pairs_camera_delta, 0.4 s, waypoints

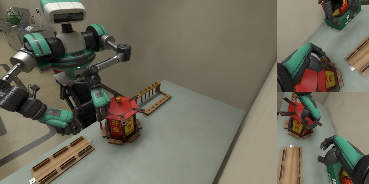R -276 158 584, 1 82 57, 97 -14 18, 28, tips 15 25 124, 24 68 125, 6 68 125, -10 40 66, -21 40 60. L -191 120 728, -2 85 52, -54 -45 71, 11, tips 15 -32 124, 25 -59 126, 6 -57 125, -10 -43 56, -22 -42 51. Base. Camera 689, -1 -83 -55

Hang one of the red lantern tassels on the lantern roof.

R: position x=+0 y=+0 z=+0 grip=+1 thumb thumb_x=+0 thumb_y=+0 thumb_z=+0 middle middle_x=+0 middle_y=+0 middle_z=+0 ring ring_x=+0 ring_y=+0 ring_z=+0 little little_x=+0 little_y=+0 little_z=+0 | L: position x=+0 y=+0 z=+0 grip=+6 thumb thumb_x=+0 thumb_y=+3 thumb_z=+0 index index_x=+0 index_y=-4 index_z=+0 middle middle_x=+0 middle_y=-4 middle_z=+0 ring ring_x=+0 ring_y=+0 ring_z=+0 little little_x=+0 little_y=+0 little_z=+0 | base forward=+0 left=+0 turn_left=+0.0
